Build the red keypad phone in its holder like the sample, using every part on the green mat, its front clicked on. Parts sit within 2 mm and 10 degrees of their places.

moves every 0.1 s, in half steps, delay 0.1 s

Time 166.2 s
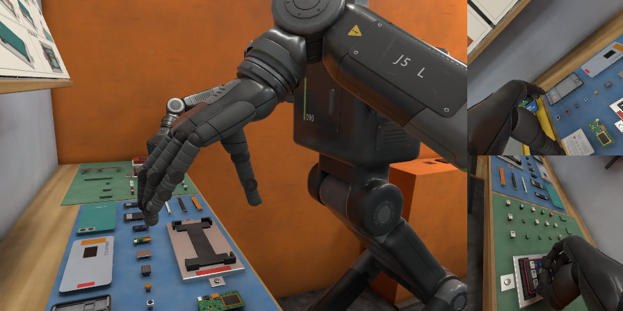C513 R440573508499600495465495407000t518535606i519555608m507544564r491541558l479541552e514502563 L493533329500600500595500531096t515512623i521394624m504394625r487393622l472396602e577524305

R501490498499530491500
R501488498500536489500t501505498r500501499l500500499
R502488496498538488500
R502488494498538488500
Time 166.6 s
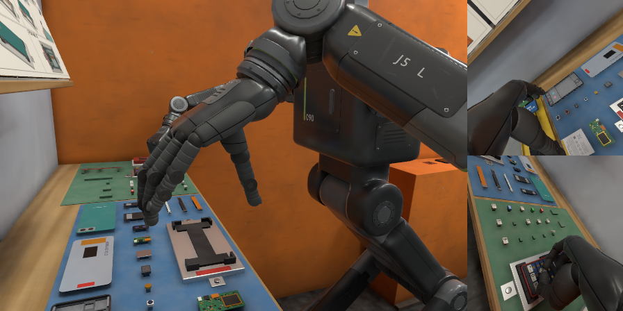C513 R441571508504600494448497415000t518535606i519555608m507545562r490542557l478542551e515501564 L493533329500600500595500531096t515512623i521394624m504394625r487393622l472396602e577524305

R504492495498536490500
R505494493498536490500
R505496493500536489500
R506498492500538489500
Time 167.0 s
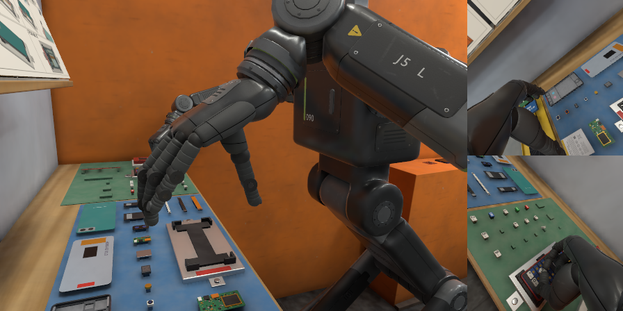C513 R442569507510599490425501434000t518536606i519555608m507545562r490542556l478542551e518500565 L493533329500600500595500531096t515512623i521394624m504394625r487393622l472396602e577524305

R505502493498538488500
R504506495498538488500
R502508496498534488500
R502506496499530491500
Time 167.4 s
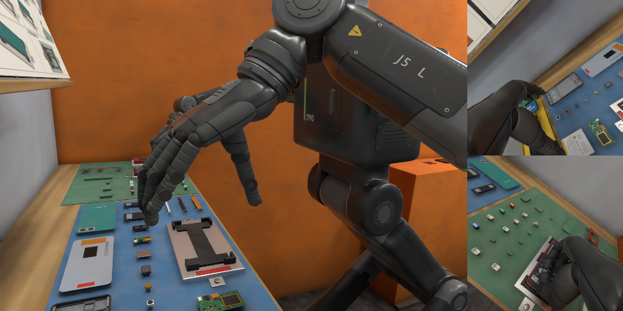C513 R443570505515598486410508457000t518536606i519555608m507545562r490542556l478542551e519500565 L493533329500600500595500531096t515512623i521394624m504394625r487393622l472396602e577524305

R501506498499526493500
R501504498500520496500
R500502500500510496500
R500500500501504498500
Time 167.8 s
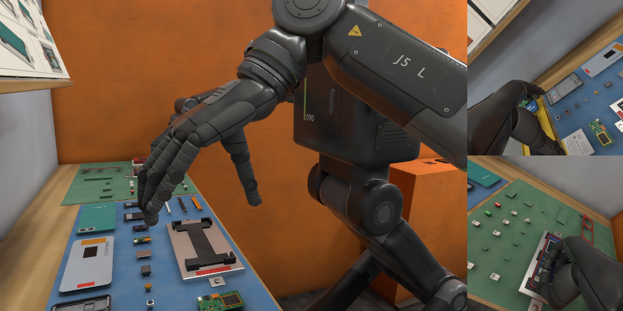C513 R443572505517597483405512471000t518535606i519555608m507545562r490542556l478542551e518500565 L493533329500600500595500531096t515512623i521394624m504394625r487393622l472396602e577524305

R500498500
hold
hold
R503508499494502499500
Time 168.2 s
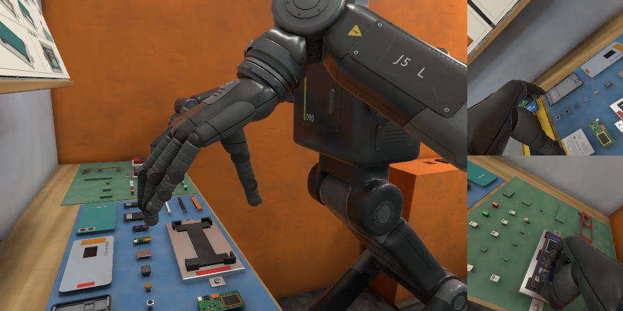C513 R443572505518597483405513473000t518535606i519555608m507545562r490542556l478542551e518500565 L493533329500600500595500531096t515512623i521394624m504394625r487393622l472396602e577524305

R502518501490502498500
R501518503494502499500
R500510500
hold
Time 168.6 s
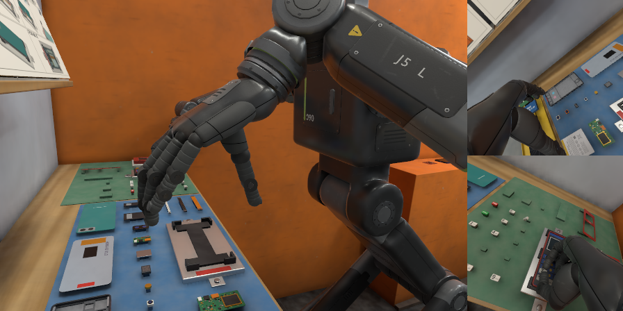C513 R443575505518596478404512473000t518535606i519555608m507545562r490542556l478542551e518501565 L493533329500600500595500531096t515512623i521394624m504394625r487393622l472396602e577524305

R501500498
R498500499
R497500501t501504498i500497498r500501500
R497498501t500501499i500499499
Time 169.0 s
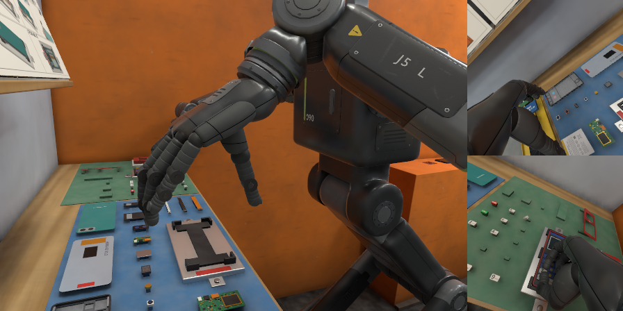C513 R443575505518596478404512473000t518535606i519555608m507545562r490542556l478542551e518501565 L493533329500600500595500531096t515512623i521394624m504394625r487393622l472396602e577524305

Rt500499500i500501500r500499500
Rt500498500r500499500
Ri500502500
Rt499500500i500503500m500499505r500498502l500499501
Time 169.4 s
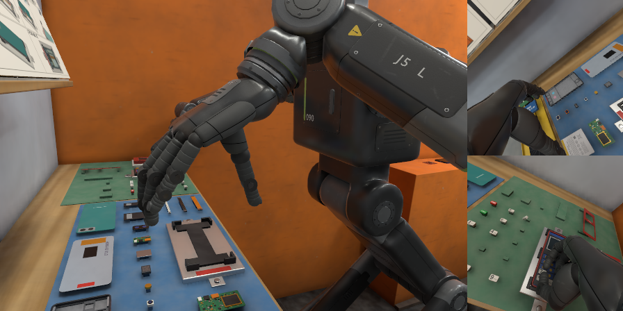C513 R443575505518596478404512473001t518534606i519556608m507545562r490542556l478542551e518501565 L493533329500600500595500531096t515512623i521394624m504394625r487393622l472396602e577524305

Rt500502500m500498507r500499506l501498505
Ri499501500m500498507r500499505l500499504
Rt500501500m499500506l500499503
Rm499501505r500500502l501498503
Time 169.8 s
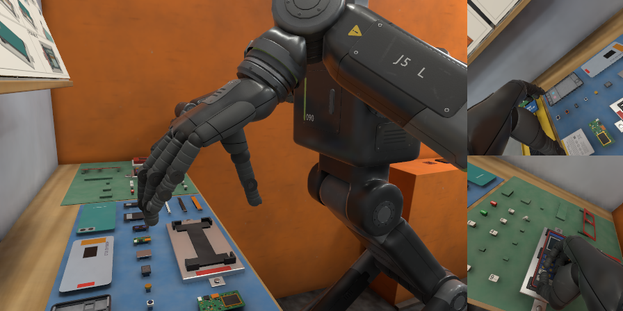C513 R443575505518596478404512473000t518536606i518558608m507543571r490540561l478540555e518501565 L493533329500600500595500531096t515512623i521394624m504394625r487393622l472396602e577524305

R500494500m500500502r500500502
R500488500m500501502r500500502l501499502
R498478495t500497500i500502499r500500502
R494470484503500503500r500500502l500501501
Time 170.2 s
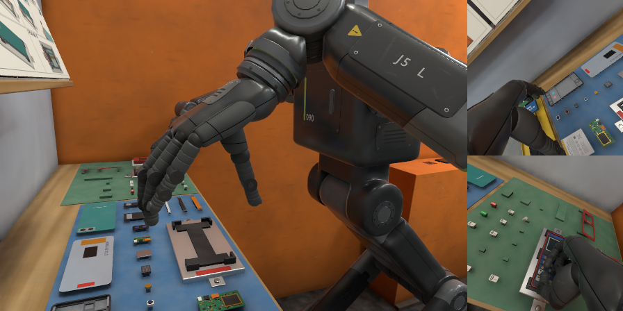C513 R443573505518596478404512473001t518535606i518559608m506544574r490540564l479538558e518501565 L493533329500600500595500531096t515512623i521394624m504394625r487393622l472396602e577524305

R485468465506500507500t500498500
R475470441509500510500i500501500r500500501l500501501
R469478421512498512500
R462486407513498514500l500500501
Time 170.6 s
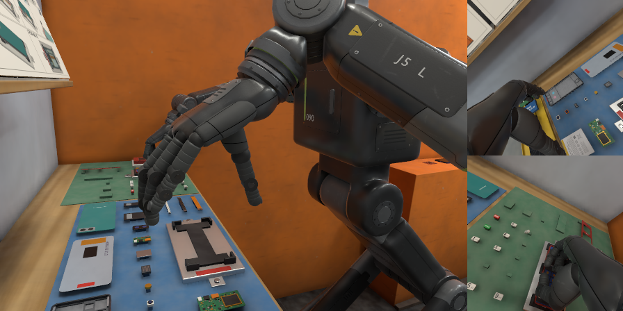C513 R438567495512598484404507473004t517533606i518561608m506544574r490540566l479539559e512503562 L493533329500600500595500531096t515512623i521394624m504394625r487393622l472396602e577524305

R459494404513498516500
R461502405513498516500
R463510410513498514500
R469518421512498514500e433524438
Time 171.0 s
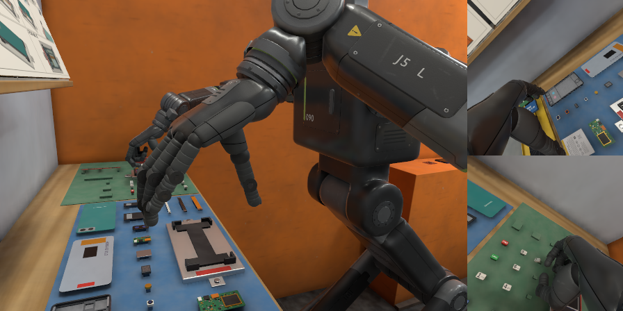C513 R429568476501600494404499472004t517533606i518561608m506544574r490540566l479539560e495509551 L493533329500600500595500531096t515512623i521394624m504394625r487393622l472396602e577524305

R477524442508500512500
R487524464505500509500
R496520483
R499510497501500503500
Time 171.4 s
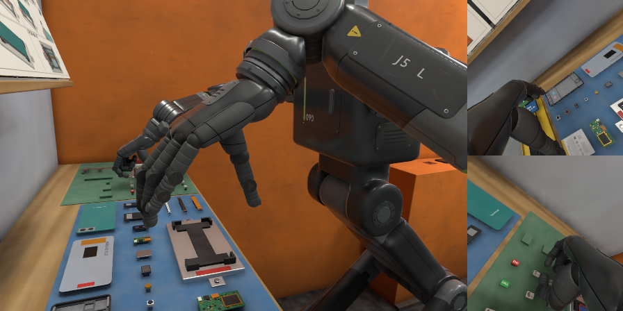C513 R425573467496600498404495472004t517533606i518561608m506544574r490540566l479539560e489513544 L493533329500600500595499531096t515512623i521394624m504394625r487393622l472396602e577524305

hold
R502498501
hold
hold
hold
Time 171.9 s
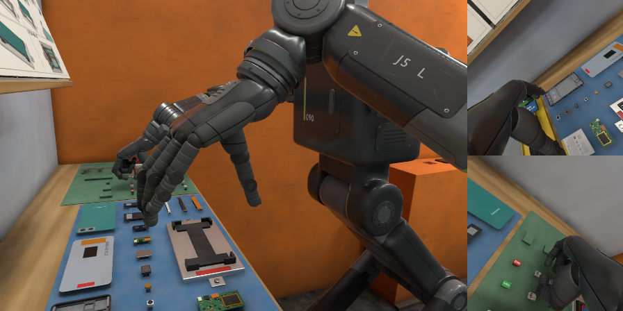C513 R425573467495600498404495472004t517533606i518561608m506544574r490540566l479539560e489513544 L493533329500600500595499531096t515512623i521394624m504394625r487393622l472396602e577524305

hold
R501498503
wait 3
R502508501
R502520501
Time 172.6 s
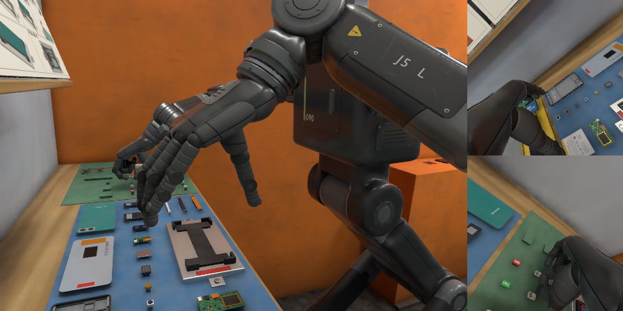C513 R425574467495600498404494472004t517533606i518561608m506544574r490540566l479539560e489513544 L493533329500600500595499531096t515512623i521394624m504394625r487393622l472396602e577524304

R502524501
R502518501
hold
R500502500
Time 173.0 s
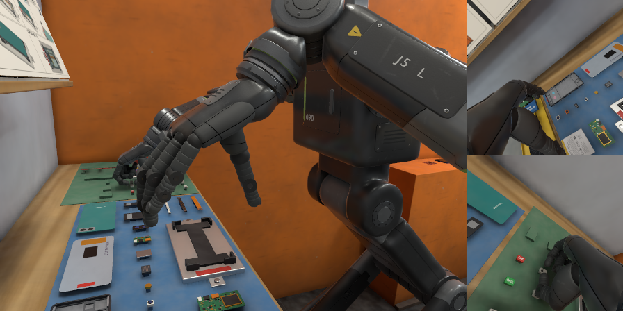C513 R425578467495600498404495472004t517533606i518561608m506544574r490540566l479539560e489515543 L493533329500600500595499531096t515512623i521394624m504394625r487393622l472396602e577524304

hold
Rt500505500i500495500
hold
Ri500495500
Ri501495500
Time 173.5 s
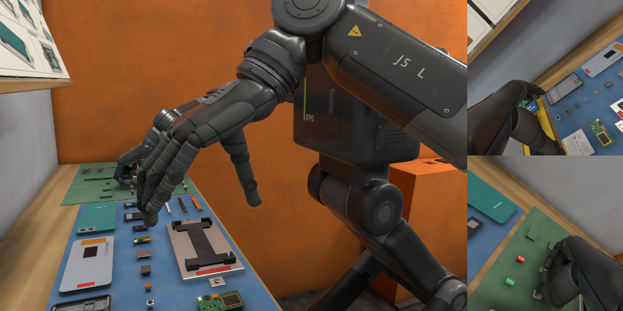C513 R425578467495600498404495472000t517537607i518557608m506544574r490540566l479539560e489515543 L493533329500600500595499531096t515512623i521394624m504394625r487393622l472396602e577524305

Rt500498499i500498499
R501500503t501501497i501497497m500500497r500501498l500501498
Rt501503497i501497497r500500497l501500497
Rt501505498i501496498m500500497l501500497
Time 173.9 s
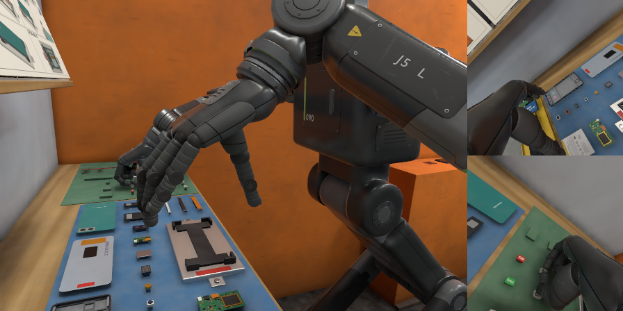C513 R425578467495600498404495472000t518535606i519555607m506544573r490541564l479539558e489515543 L493533329500600500595499531096t515512623i521394624m504394625r487393622l472396602e577524305

Rm500500497r500500497l501500497
Rm500500497r500500497
Rm500500497r500500497l500500498
R500496500m500500497r500500497l500500498
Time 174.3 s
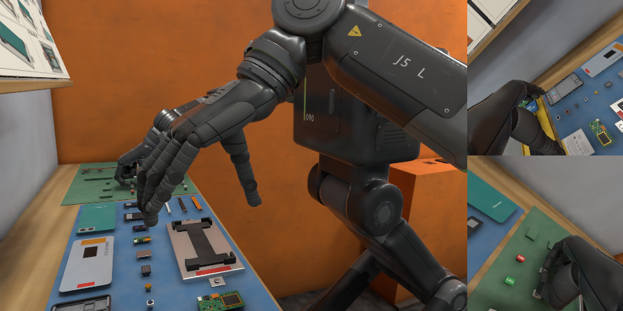C513 R425578467495600498404495472000t518536606i519556608m506544569r491540561l479539555e489515543 L493533329500600500595499531096t515512623i521394624m504394625r487393622l472396602e577524305

R500490500
R502482501m500500497r499501498l500501498
R505472504503500499500
R506464511505500498500m500500497r500501498
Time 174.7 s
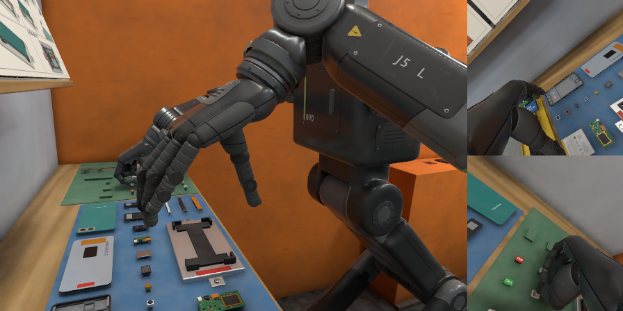C513 R425575468495600499404495472000t518536606i519556608m506544565r490541558l479540552e489514544 L493533329500600500595499531096t515512623i521394624m504394625r487393622l472396602e577524305

R513458530506500496500
R519458552506500496500m500501499r500501499l500501499
R526464572509500495500
R531474581509500493500
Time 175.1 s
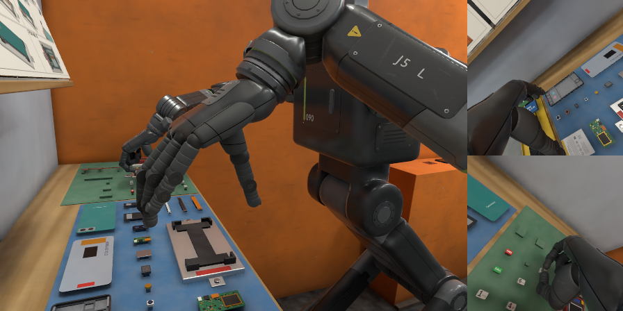C513 R429568477498600504404499472000t518536606i519556608m506545563r490542556l478541551e494509550 L493533329500600500595499531096t515512623i521394624m504394625r487393622l472396602e577524305

R533482584509502493500r499502499
R535490585509502495500
R534500587511502496500
R533506584511500494500
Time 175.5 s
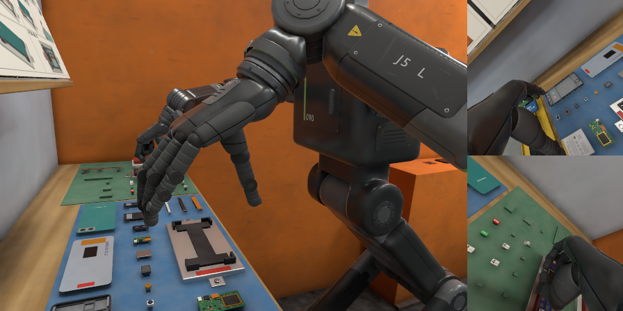C513 R436566495501599510404504473000t518536606i519556608m506545563r490543556l478541551e506504559 L493533329500600500595500531096t515512623i521394624m504394625r487393622l472396602e577524304

R529514574509500493500
R523520562507500494500
R515524541506500496500
R508522523
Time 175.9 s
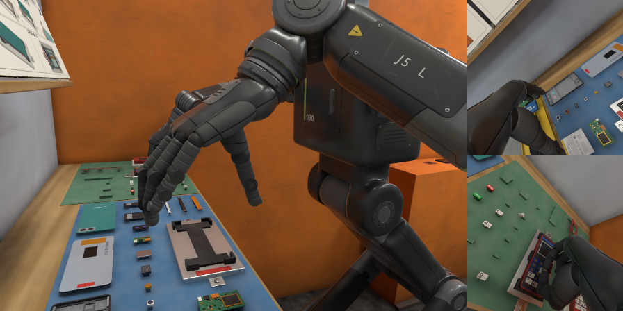C513 R441569508505599516404509473000t518536606i519556608m506545563r490543556l478541551e515502564 L493533329500600500595500531096t515512623i521394624m504394625r487393622l472396602e577524304

R503514508503502499500
hold
hold
hold
